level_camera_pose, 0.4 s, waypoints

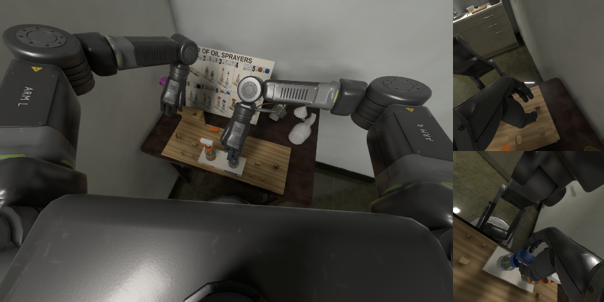R 33 503 247, -8 100 4, -35 1 -94, 34, tips 15 21 124, 24 70 126, 6 70 125, -10 42 58, -22 41 52. L -230 477 431, -29 94 19, 25 -12 96, 28, tips 15 -25 125, 24 -68 125, 6 -68 125, -10 -40 66, -21 -39 59. Base. Head 4 64. Camera 1426, 0 90 44, 100 0 0
R508626312492600504465501406034t500500500i500500500m500500500r500500500l500500500 L442619358471594519525488596028t500500500i500500500m500500500r500500500l500500500 B500500500 E500500

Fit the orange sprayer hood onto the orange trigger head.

R508621312492600504465501406034i500501500m500501500r500499507l501498507
